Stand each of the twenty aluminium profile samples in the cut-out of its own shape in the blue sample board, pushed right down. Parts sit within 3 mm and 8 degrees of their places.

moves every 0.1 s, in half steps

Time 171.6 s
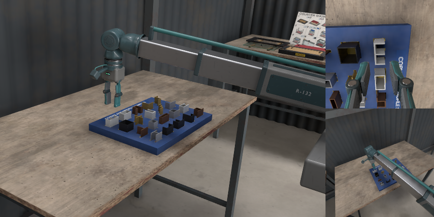C521 R463624586500600500416500555031e486573578

R500410500500500500540
R500430500500500500540
R500452500500500500540
R500474500500500500540
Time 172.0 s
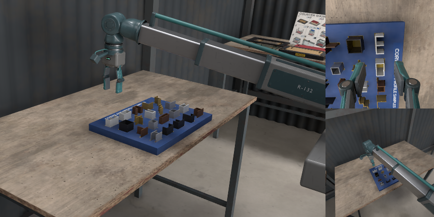C521 R463612586500600500416500555050e486561578

R500490500500500500540
R500498500500500500539
hold
hold
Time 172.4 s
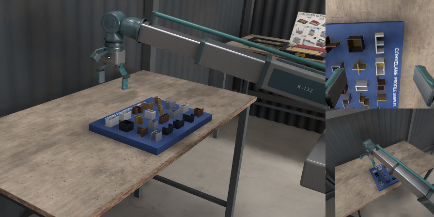C521 R463612586500600500416500555096e486560578

hold
hold
hold
hold
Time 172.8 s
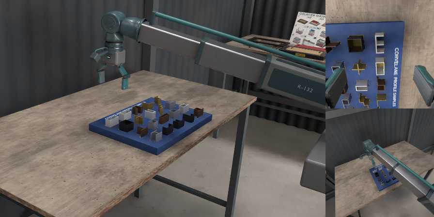C521 R463612586500600500416500555096e486560578

hold
hold
hold
hold
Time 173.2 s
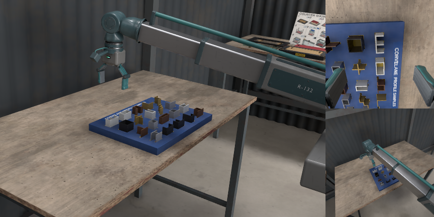C521 R463612586500600500416500555096e486560578

done
